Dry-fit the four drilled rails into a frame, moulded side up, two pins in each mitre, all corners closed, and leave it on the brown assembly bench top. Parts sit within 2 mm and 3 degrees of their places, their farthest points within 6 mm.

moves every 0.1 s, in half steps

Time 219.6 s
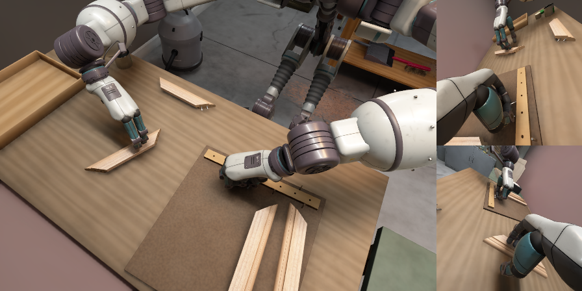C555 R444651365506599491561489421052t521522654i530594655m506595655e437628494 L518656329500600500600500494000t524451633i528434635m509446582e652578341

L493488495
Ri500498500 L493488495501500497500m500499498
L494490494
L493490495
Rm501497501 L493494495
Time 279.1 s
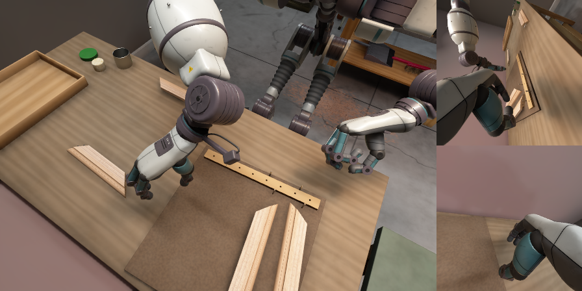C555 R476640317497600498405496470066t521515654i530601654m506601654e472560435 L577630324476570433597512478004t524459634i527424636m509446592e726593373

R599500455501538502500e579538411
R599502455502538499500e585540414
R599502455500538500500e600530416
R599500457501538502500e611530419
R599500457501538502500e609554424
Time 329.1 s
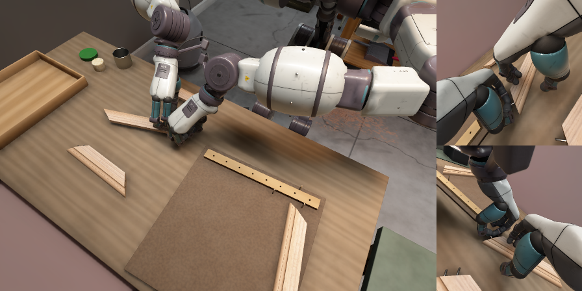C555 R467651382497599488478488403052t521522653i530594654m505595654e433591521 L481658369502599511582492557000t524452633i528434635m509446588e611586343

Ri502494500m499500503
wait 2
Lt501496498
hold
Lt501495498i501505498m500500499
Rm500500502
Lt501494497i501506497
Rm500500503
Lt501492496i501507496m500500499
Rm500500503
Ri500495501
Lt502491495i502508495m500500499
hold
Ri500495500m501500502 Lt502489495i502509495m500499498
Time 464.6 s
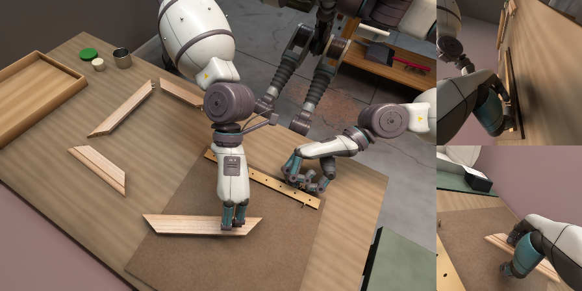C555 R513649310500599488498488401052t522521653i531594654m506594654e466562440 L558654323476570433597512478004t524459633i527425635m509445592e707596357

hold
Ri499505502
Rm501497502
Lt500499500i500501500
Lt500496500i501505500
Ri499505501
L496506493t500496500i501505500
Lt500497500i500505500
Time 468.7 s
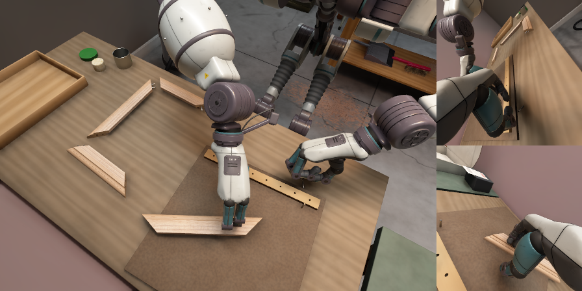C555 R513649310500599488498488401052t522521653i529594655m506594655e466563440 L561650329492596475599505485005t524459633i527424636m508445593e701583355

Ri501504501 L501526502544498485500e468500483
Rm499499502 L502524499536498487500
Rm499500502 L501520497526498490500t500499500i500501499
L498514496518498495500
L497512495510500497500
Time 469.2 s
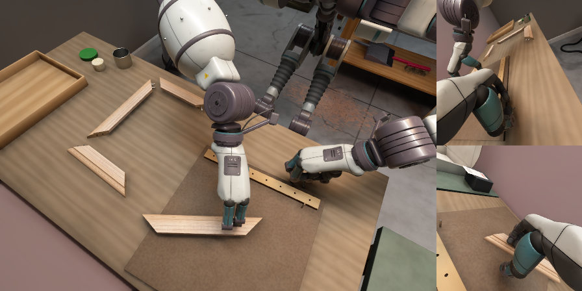C555 R513649310500599488498488401052t522521653i529594655m506594654e466563440 L562654332500600500599500487004t524459633i527424635m509446593e696584352

L496508493504500498500
hold
Ri502504501
hold
Rm499500502
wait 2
Rm498500502 L497526490
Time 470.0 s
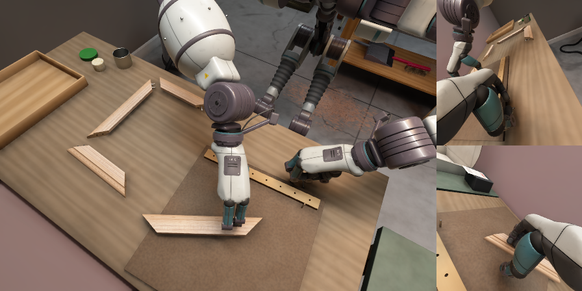C555 R513649310500599488498488401052t522521653i529594655m506594654e466563440 L562654332500600500599500487003t524459633i527424635m509446593e695584352

L497542490
L497540490
Ri503504501m498500502 L497526490
hold
Rm498501502
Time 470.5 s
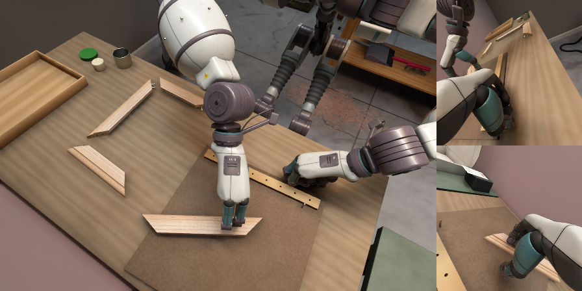C555 R513649310500599488498488401052t522521653i530595655m505594654e466563440 L562659331500600500599500487003t524459633i527424635m509446593e695587351

hold
Rm499501502
Ri502503501
hold
Rm500501502
Ri501503501m500502502
hold
Rm500502502 L496510493
Ri501502501 L496512493
hold
hold
Ri500502501
Rm501502503
Ri500501501
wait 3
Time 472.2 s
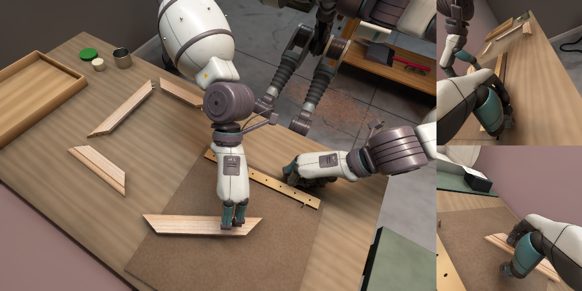C555 R513649310500599488498488401052t522521653i531595655m505594654e466563440 L562660332500600500599500487003t524459633i527424635m509446593e695587351

Rm501503503 L498510492
Ri499501501
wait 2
Rm501504503
hold
Ri498501500m502504503
hold
Ri498500500
Rm502504503
L495510491
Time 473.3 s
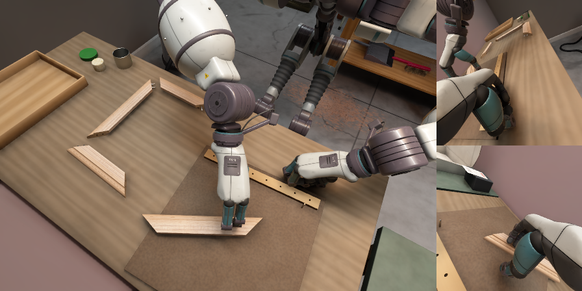C555 R513649310500599488498488401053t522521653i530595654m506594654e466563440 L563660332500600500599500487003t524459633i527424635m509446593e695587351

hold
Ri499500501
L498510492
Li500500501
Rm500503503
Li499500501
Ri500499501
Rm500503503
Rm499503503
Lt500499500i500501501
Ri501499501 Lt500496500i500505500
hold
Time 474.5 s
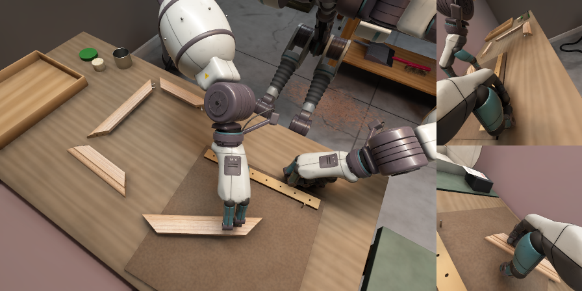C555 R514649310500599488498488401053t522521653i529595655m506595654e466563440 L563660332500600500599500487000t524456633i527428635m509446593e695587351

Lt500496500i501505500
Rm499503503 Lt500497500i500504500
Ri502499501 Lt500497500i500504500
Lt500497500i500504501
Lt500496500
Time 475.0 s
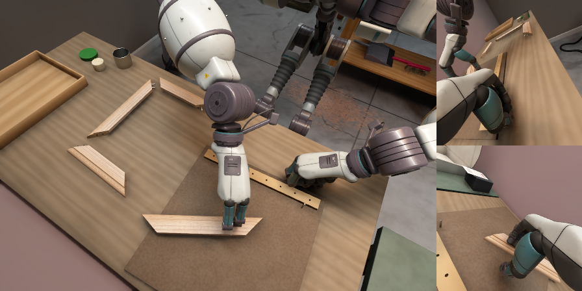C555 R514649310500599488498488401053t522521653i529594655m507595654e466563440 L563660332500600500599500487000t524452633i528433635m509446593e695587351

Rm498503503 Lt500501500i500499501
Lt500499499i500501499m500500498
Lm500501496
Ri502499501 Lt501497499i501503499
Lm500500496
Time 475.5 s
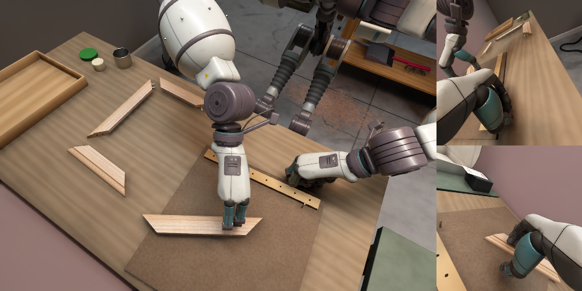C555 R514649310500599488498488401053t522521653i529594655m507595655e466563440 L563660331500600500599500487000t524452633i528434635m509447590e695587351

Ri503499501m497503503 Lm500500496
L495510496m500500496
L498508501m500500496
Ri502499500 L498508505m500499497e504494503
L499508507e504494503
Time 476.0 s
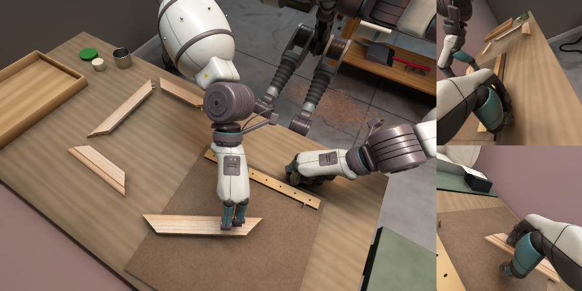C555 R513649310500599488498488401053t522521653i530594655m505595655e466562440 L563660333500600500599500487000t524452633i528434635m509446584e695587352

L499508507e504496503
Rm500502503 L499510507e504498503
L497510504
L497510499t500498499i500502499
Ri501499501 L498510496t500499500i500501500
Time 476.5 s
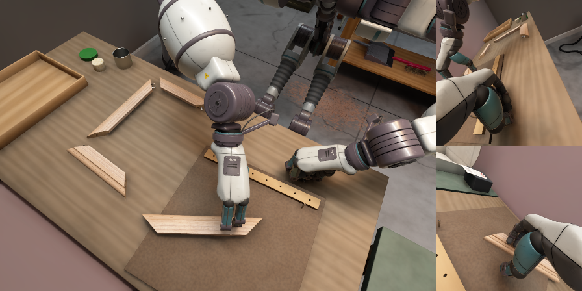C555 R513649310499599488498488401052t522521653i531594655m505595654e466562440 L563660336500600500599500487000t524452633i528434635m509445583e696586352

Lt500501500i500499500
Ri500499501
Ri500499500m500502502 Lt500502500i500498500
hold
Ri500499500m501502502 Lt500503500i499496501
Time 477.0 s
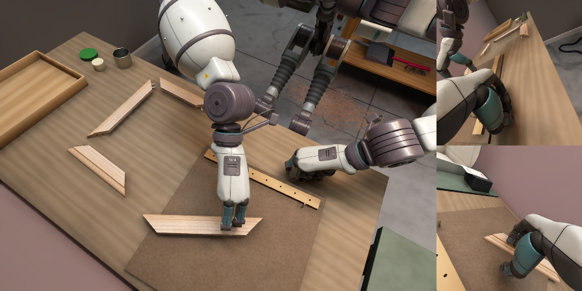C555 R513649310500599488498488401053t522521653i531594654m505595654e466562440 L563660336500600500599500487000t524453633i528433635m509445583e697586352

Lt500508501i499490501m500500503
Ri499499501 Lt500509501i498489501m500500506
Lt500508500i498490501m500500507
Rm501501503 Li498493501m500500506
Lt500503500
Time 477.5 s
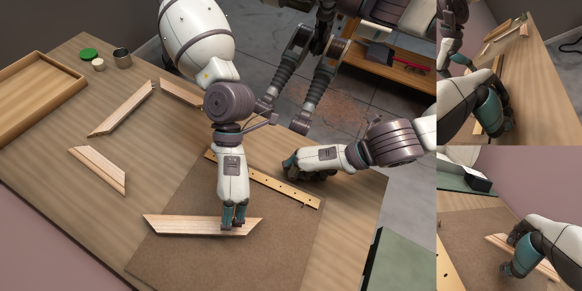C555 R513649310500599488498488401053t522521653i531594655m505595654e466562440 L563660337500600500599500487009t524463633i526422635m509446591e697586352

Ri499498501m502501503 Lt500499500i500498501m500500502
Lt500495499i500502500m500500499
Li500503500m500500496
hold
Ri498498500 Lm500500496
Lm500500496
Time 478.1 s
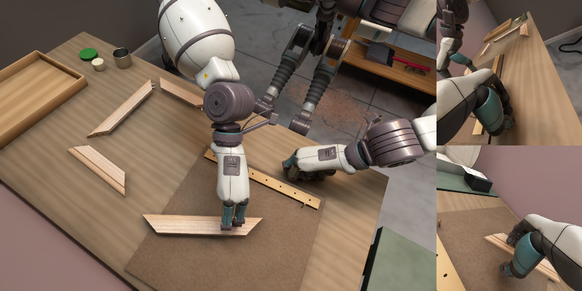C555 R513649310500599488498488401053t522521653i530594655m506595655e466562440 L563661337500600500599500487003t524458632i527424634m509445588e697586352

Rm502501502 Lt500499500m500500496
Ri499499500 Lt500499500i500501500m500500497
Lt500499500m500500498
Lt500499500i500501500
Ri499499501m500501503 Lt500501501i500500501m500500509
Li500499502m500501509
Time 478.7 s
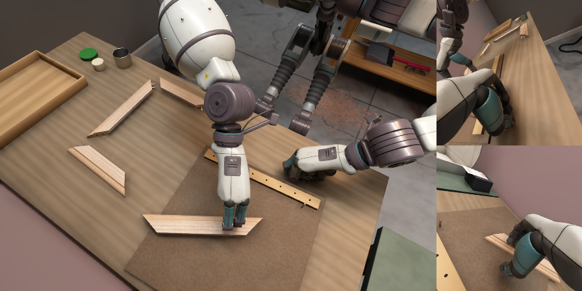C555 R514649310500599488498488401052t522521653i529594654m507595654e466562440 L563661336500600500599500487002t524457633i527425634m509446585e697586352

Lm500500507
Ri500499501 Lm500500503
hold
Li499499501
Rm500501503
hold
Li499498502
Rm499500502
Ri501499500 L498510488
L499510485
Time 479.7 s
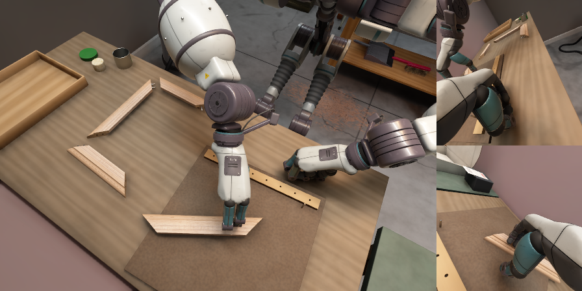C555 R514649310500599488498488401052t522521653i529594655m506595655e466562440 L563660336500600500599500487002t524458633i527425636m509446593e697586352

L497510479
L496510477
Ri501499501 L494510476
L494512481
Rm498501503 L494512485
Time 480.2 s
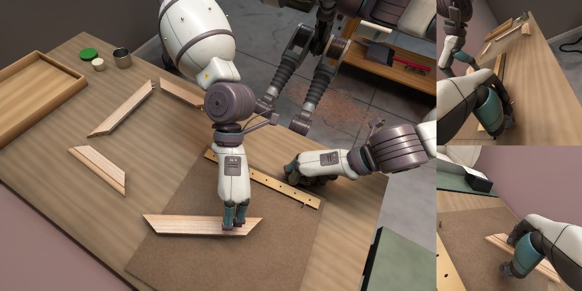C555 R514649310500599488498488401052t522521653i529594654m506595654e466562440 L563660333500600500599500486003t524458633i526425636m509446593e696587352

Ri502499501 Li500498501
hold
hold
Li499498500
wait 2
Ri503499501m498500502
Li499499501
hold
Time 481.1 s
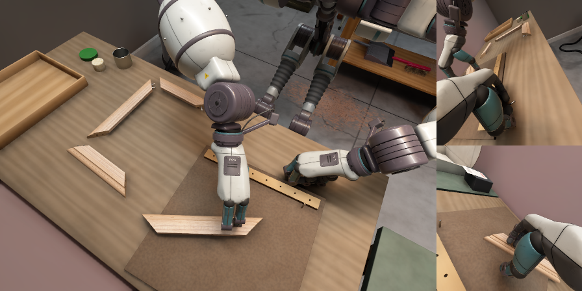C555 R513649310500599488498488401052t522521653i530594655m505594654e466562440 L563660333500600500599500486003t524458633i527424635m509446593e696587352

Lt500498500i500500501
Lt500495500i500504501
hold
Lt500496500i501505500
Lt500497500i501505500
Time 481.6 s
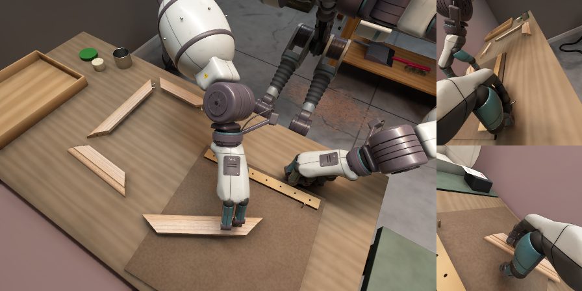C555 R513649310500599488498488401052t522521653i531594655m505594654e466562440 L563660333500600500599500487000t524453633i527429635m509446593e696587352

Lt500497500i501505500
Ri501499501m500501503 Lt500497500i500504501
Lt500499500i500501501
Ri500499500m500501502 Lt500499498i500501499m500500498
Lt500497498i500502498m500501496
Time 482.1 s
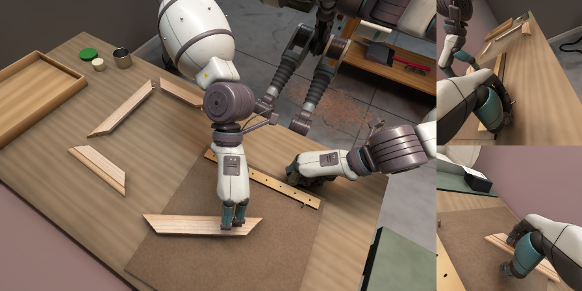C555 R513649310500599488498488401052t522521653i531594655m505594654e466562440 L563660333500600500599500487000t524451633i528433635m509446592e696587352

hold
Rm501502503 Li500503499m500500496
Lm500500496
L496506493t501497499i501504499m500500496
L498502492t501493497i501507497m500500496
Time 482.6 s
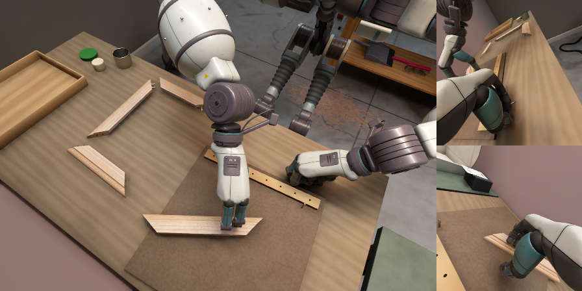C555 R513649310500599488498488401052t522521653i531594654m505594654e466562440 L563660333500600500599500487000t524451633i528433635m509447586e696587352

Ri499499501 L497494490t502491496i502508495m500500496
Rm501502503 L497490490t501491496m500500496
L496488493i502509495m500500497
L496488493m500499497
L495488491
